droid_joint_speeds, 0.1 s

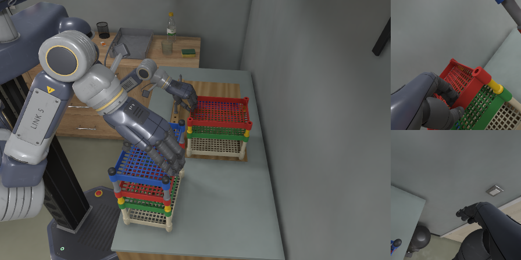R joints 29 102 -37 71 56 -113 27, 561 -210 524, 0 0 -100, 100 0 0, 96, tips 15 -12 123, 21 106 124, 4 106 125, -13 107 122, -28 104 102. L joints 69 15 -52 124 19 -73 -14, 483 295 217, 38 13 -92, -92 11 -37, 0, tips 17 -42 123, 21 -58 126, 7 -54 125, -12 -49 121, -28 -52 109. Torso joints 644. Base. Camera 733 -520 945, -19 68 -71, 95 30 4

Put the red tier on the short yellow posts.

[0.00, 0.00, 0.00, 0.00, 0.00, 0.00, 0.00, 0.00, 0.000, 0.000, 0.000, 0.000, 0.000, 0.000, 0.000, 0.000, 0.000, 0.000, 0.000, 0.000, 0.000, 0.000, 0.000, 0.00, 0.00, 0.00, 0.00, 0.00, 0.00, 0.00, 0.97, -0.002, 0.017, 0.001, -0.005, -0.022, 0.002, 0.002, -0.017, 0.003, -0.003, -0.017, 0.003, 0.000, -0.012, 0.000, 0.000, 0.000, 0.000, 0.00]
